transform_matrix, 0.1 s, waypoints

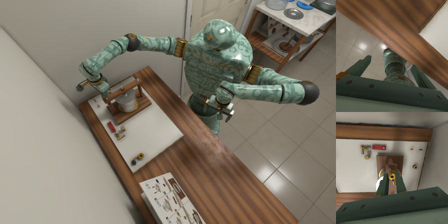R 596 -439 243, 0 -6 -100, -14 -99 6, 18. L 399 139 213, -1 0 -100, 1 -100 0, 110. Base. Camera 886 148 1004, -42 -26 -87, -50 87 -2
right matrix: 0.990 -0.143 0.003 0.596 -0.143 -0.988 -0.056 -0.439 0.011 0.055 -0.998 0.243; gripper: 0.018
left matrix: 1.000 0.010 -0.007 0.399 0.010 -1.000 0.005 0.139 -0.007 -0.005 -1.000 0.213; gripper: 0.110
base: 0.000 0.000 0.000

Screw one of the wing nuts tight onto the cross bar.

right matrix: 0.991 -0.131 -0.008 0.597 -0.131 -0.990 -0.057 -0.439 0.000 0.057 -0.998 0.241; gripper: 0.000
left matrix: 1.000 0.003 -0.002 0.398 0.003 -1.000 0.005 0.140 -0.002 -0.005 -1.000 0.212
base: 0.000 0.000 0.001
